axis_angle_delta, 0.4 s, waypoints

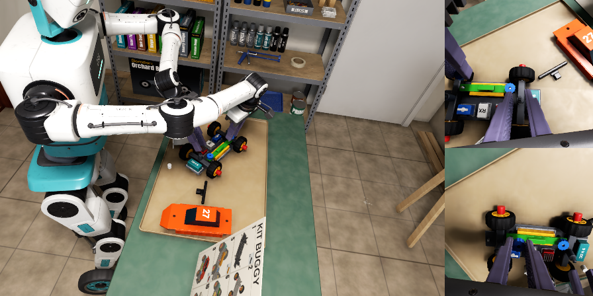R 572 -33 114, -14 18 -98, -76 -65 -1, 23. L 446 -84 118, 41 -29 -87, -59 -81 -1, 22. Base. Camera 334 -836 901, 17 67 -72, 98 -15 9

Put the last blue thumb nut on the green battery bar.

right position: 0.1 2.8 -2.5; rotation: 0.12 0.17 -0.98 11.6; gripper: 0.0
left position: 0.0 0.0 0.0; rotation: -0.58 0.52 0.63 0.3
base: 0.0 0.0 0.0
